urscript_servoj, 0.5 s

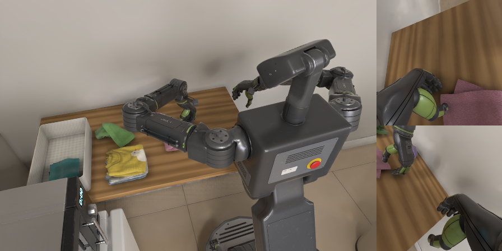R joints 73 42 -78 126 45 -74 58, 448 -68 1018, 8 3 -100, 90 43 9, 58, tips 15 11 124, 21 83 125, 4 83 126, -12 84 121, -28 85 109. L joints 88 45 -102 95 91 -66 -16, 470 210 933, -19 38 -90, -39 81 43, 34, tips 15 -23 124, 21 -72 125, 4 -71 125, -13 -72 122, -28 -74 109. Torso joints 477. Base. Camera -444 442 1863, 68 -19 -71, -29 -95 -3
servoj([1.2809, 0.7378, -1.3576, 2.1924, 0.7897, -1.2965, 1.0157]) # right
rq_move(102) # right
set_thumb([0.015, 0.011, 0.124]) # right
set_index([0.021, 0.083, 0.125]) # right
set_middle([0.004, 0.083, 0.126]) # right
set_ring([-0.012, 0.084, 0.121]) # right
set_little([-0.028, 0.085, 0.109]) # right
servoj([1.5345, 0.7936, -1.7753, 1.6501, 1.5858, -1.1437, -0.2728]) # left
rq_move(165) # left
set_thumb([0.015, -0.023, 0.124]) # left
set_index([0.021, -0.072, 0.125]) # left
set_middle([0.004, -0.071, 0.125]) # left
set_ring([-0.013, -0.072, 0.122]) # left
set_little([-0.028, -0.074, 0.109]) # left
set_torso([0.477])
set_base([0.000, 0.000, 0.0000])

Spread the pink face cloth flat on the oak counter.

rq_move(101) # right
set_thumb([0.015, 0.010, 0.124]) # right
set_index([0.021, 0.083, 0.126]) # right
set_little([-0.027, 0.086, 0.110]) # right
servoj([1.5171, 0.8007, -1.7788, 1.6497, 1.5727, -1.1276, -0.2799]) # left
rq_move(162) # left
set_thumb([0.015, -0.022, 0.124]) # left
set_index([0.021, -0.071, 0.125]) # left
